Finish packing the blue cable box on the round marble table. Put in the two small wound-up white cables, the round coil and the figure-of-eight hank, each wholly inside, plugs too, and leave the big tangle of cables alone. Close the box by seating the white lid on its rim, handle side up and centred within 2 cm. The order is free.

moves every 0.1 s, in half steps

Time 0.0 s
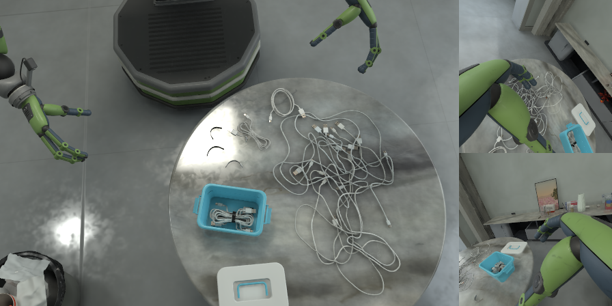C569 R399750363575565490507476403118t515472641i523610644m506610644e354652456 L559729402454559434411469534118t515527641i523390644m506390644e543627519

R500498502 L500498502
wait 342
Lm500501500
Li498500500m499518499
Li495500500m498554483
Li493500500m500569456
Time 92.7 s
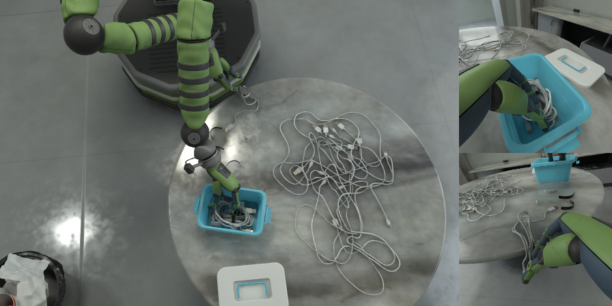C569 R497827443561579494490500400015t517518647i515564644m506533582e397735427 L482813329482585451406500535018t516483647i515435644m506467579e475705439

Ri500501499 L518476510
L520470512
L524464512
L526462514498500500500
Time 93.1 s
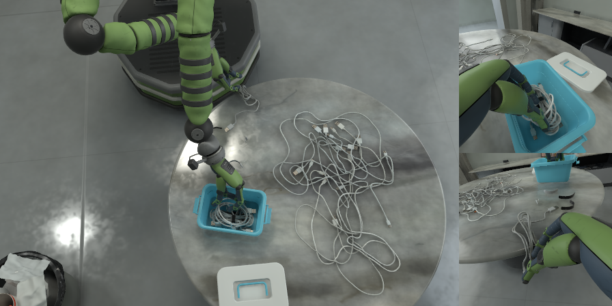C569 R497826443561579494490500400016t517518647i516565643m506533582e397735427 L485809331482585450406500535018t516483647i515435644m506467579e475700440

L526450514496502502500
L524436516492506504500
Ri499500501 L520428514490508504500e462446527
L516430512488508504500e446460531
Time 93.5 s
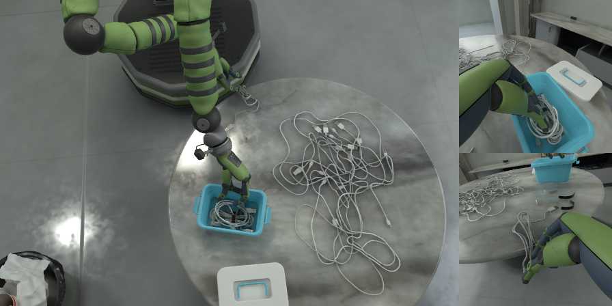C569 R497826443561579494490500400016t517518647i515565644m506533582e397735427 L488799332478582447407500538018t516483647i515435644m506467579e473692443

L512434508488508504500e440474531
L512440508488508506500e452478527
L512446508488506506500e490466516
L510454510490506504500
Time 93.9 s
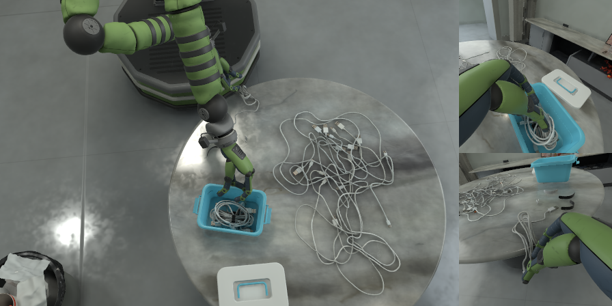C569 R497826443561579494490500400015t517518647i515565644m506533581e397735427 L490790333474578443409500542018t516483647i515435644m506467579e465687447

L506468506
hold
hold
hold
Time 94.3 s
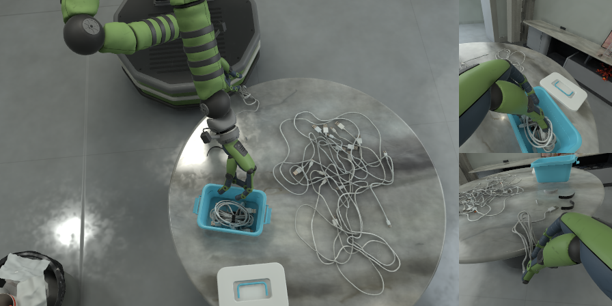C569 R497826443561579494490500400015t517518647i515565644m506533581e397735427 L490787333473577442410500543018t516483647i515435644m506467579e469682447

hold
Ri501500500
hold
hold
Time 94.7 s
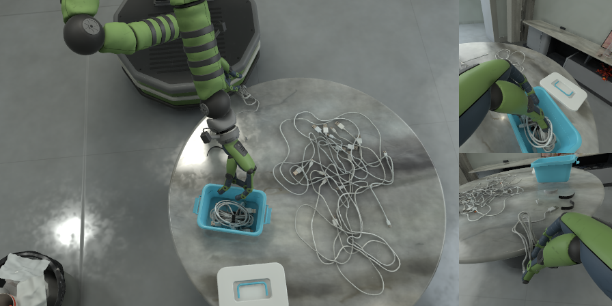C569 R497827443561579494490500400015t517518647i515564644m506533582e397735427 L490787333473577442410500543018t516483647i515435644m506467579e469682447

hold
hold
Lt499500499m500500502
hold
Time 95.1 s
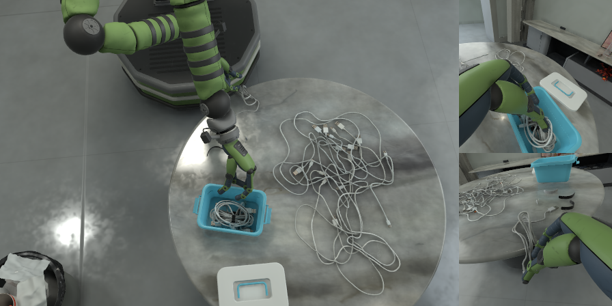C569 R497827443561579494490500400015t517518647i516564644m506533582e397735427 L490787333473577442410500543017t516483647i515435644m506467579e469682447

hold
Lt499502499
hold
Ri499500499
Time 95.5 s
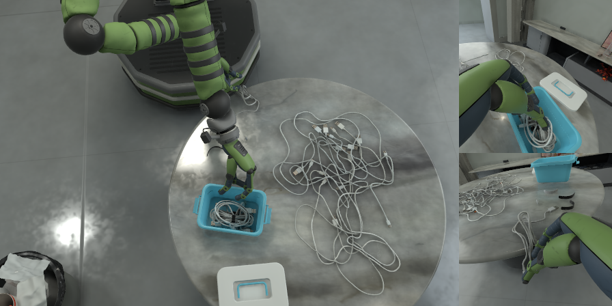C569 R497826443561579494490500400015t517518647i516564644m506533582e397735427 L490787333473577442410500543016t517481647i515435644m506467580e469682447

Lm500500502
hold
hold
hold
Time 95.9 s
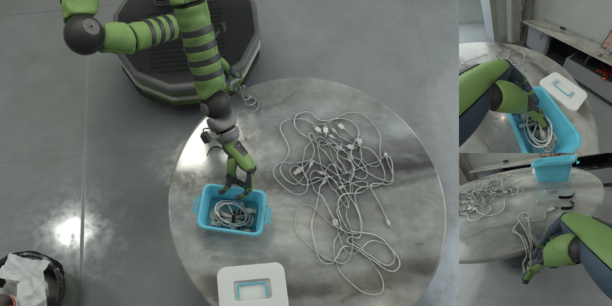C569 R497826443561579494490500400015t517518647i515564643m506533582e397735427 L490787333473577442410500543016t517481647i515435644m506467580e469682447

Ri500500501
hold
hold
hold
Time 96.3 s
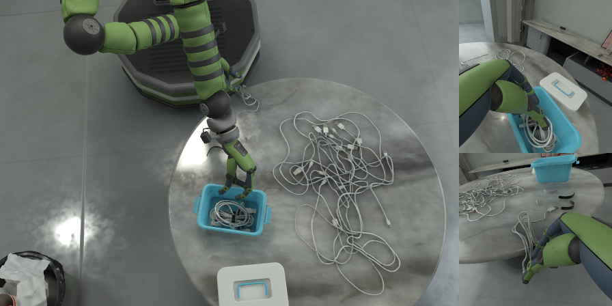C569 R497826443561579494490500400015t517518647i515564644m506533581e397735427 L490787333473577442410500543016t517481647i515435644m506467580e469682447

hold
hold
hold
Ri500501500
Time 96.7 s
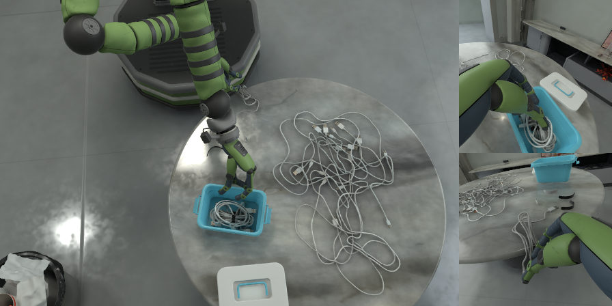C569 R497826443561579494490500400015t517518647i515564644m506533581e397735427 L490787333473577442410500543016t517481647i515435644m506467580e469682447

Ri501501500
hold
hold
Lm500499502
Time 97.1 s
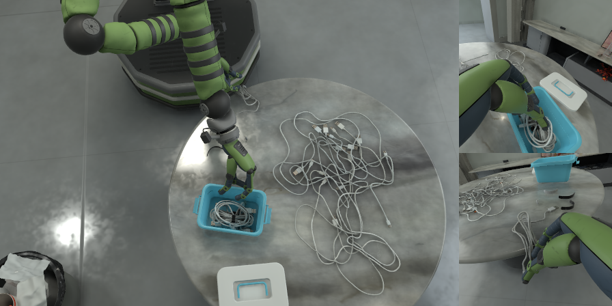C569 R497827443561579494490500400015t517518647i516564644m506533582e397735427 L490787333473577442410500543016t517481647i515435644m506467580e469682447

hold
hold
hold
Ri499500500
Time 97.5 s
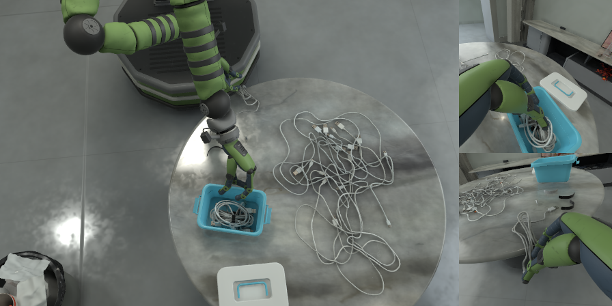C569 R497827443561579494490500400015t517518647i516564644m506533582e397735427 L490787333473577442410500543016t517481647i515435644m506466581e469682447

hold
hold
hold
hold
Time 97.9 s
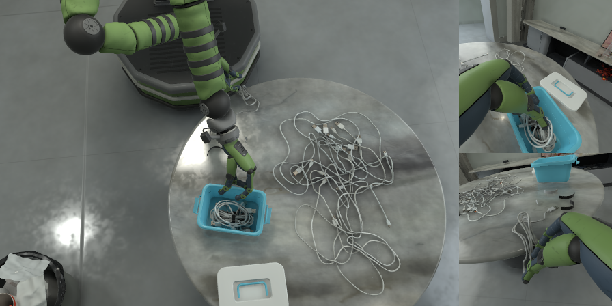C569 R497826443561579494490500400015t517518647i515564644m506533582e397735427 L490787333473577442410500543016t517481647i515435644m506466581e469682447

hold
hold
hold
hold
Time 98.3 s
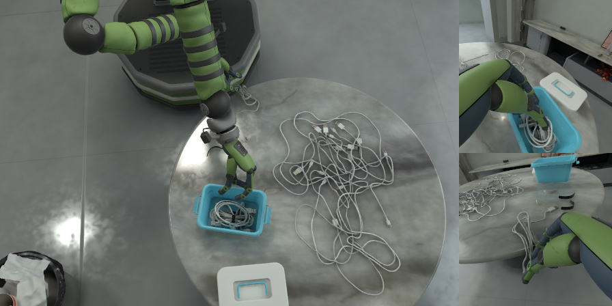C569 R497826443561579494490500400015t517518647i515564644m506533581e397735427 L490787333473577442410500543016t517481647i515435644m506466581e469682447

hold
hold
hold
hold
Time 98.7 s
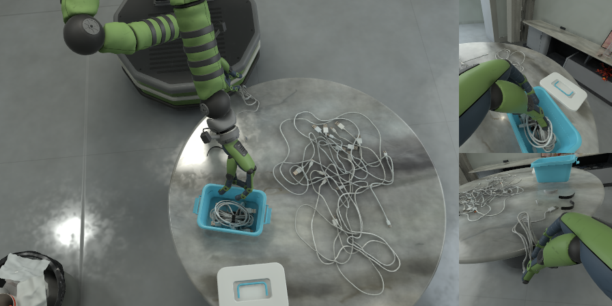C569 R497826443561579494490500400015t517518647i515564644m506533582e397735427 L490787333473577442410500543016t517481647i515435644m506466581e469682447

hold
Ri500501501
hold
hold
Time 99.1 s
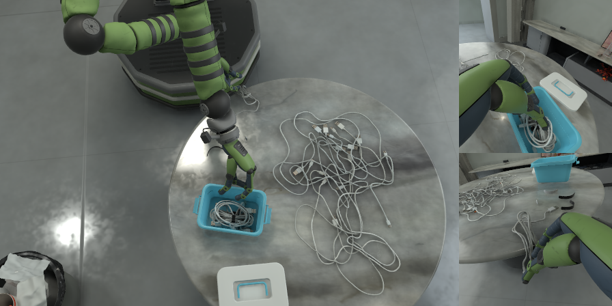C569 R497826443561579494490500400016t517518647i515565644m506533581e397735427 L490787333473577442410500543016t517481647i515435644m506466581e469682447

Ri501500500
hold
hold
hold
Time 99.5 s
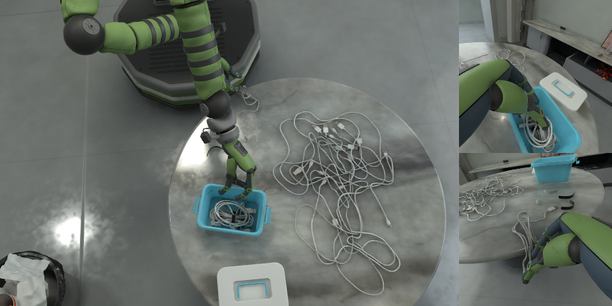C569 R497827443561579494490500400015t517518647i516564644m506533582e397735427 L490787333473577442410500543016t517481647i515435644m506466581e469682447

Ri500500499
hold
hold
Ri499501500
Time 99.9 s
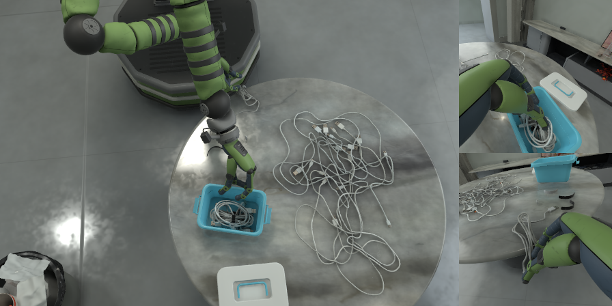C569 R497826443561579494490500400015t517518647i516564643m506533582e397735427 L490787333473577442410500543016t517481647i515435644m506466581e469682447

hold
L506498512500500502500t499502499i500501500
L516496530500504504500
L531496554500508508500
